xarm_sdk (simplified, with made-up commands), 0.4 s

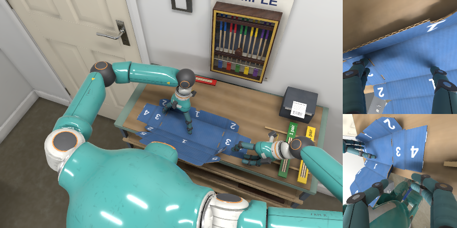R 330 -224 921, -1 71 -71, 0 -71 -71, 48, tips 0 -33 145, 12 32 146, -12 32 147. L 408 65 883, -21 13 -97, -42 -91 -3, 126, tips 0 76 145, 12 -74 146, -12 -74 147. Base. Camera -128 -234 1855, 48 29 -83, 39 -92 -9
right.set_servo_cartesian([330.0, -224.5, 920.6, -135.1, 0.2, 0.5])
right.set_gripper_position(324)
right.move_thumb(0.0, -33.1, 145.4)
right.move_index(11.5, 32.3, 146.2)
right.move_middle(-11.5, 31.8, 146.8)
left.set_servo_cartesian([408.4, 65.1, 883.4, -178.2, 14.1, -24.5])
left.set_gripper_position(850)
left.move_thumb(0.0, 75.6, 145.0)
left.move_index(11.5, -74.5, 146.4)
left.move_middle(-11.5, -74.1, 146.8)
base.move(0.0, 0.0, 0.0)

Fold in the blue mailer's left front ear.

right.set_servo_cartesian([330.0, -224.4, 920.4, -135.1, 0.2, 0.5])
right.set_gripper_position(325)
right.move_thumb(0.0, -33.3, 145.4)
right.move_index(11.5, 32.0, 146.1)
right.move_middle(-11.5, 31.8, 146.9)
left.set_servo_cartesian([419.7, 53.9, 882.9, -178.2, 14.1, -7.5])
left.move_thumb(0.0, 74.7, 145.8)
left.move_index(11.5, -74.1, 146.5)
left.move_middle(-11.5, -73.7, 147.0)
base.move(0.1, 0.0, 0.0)
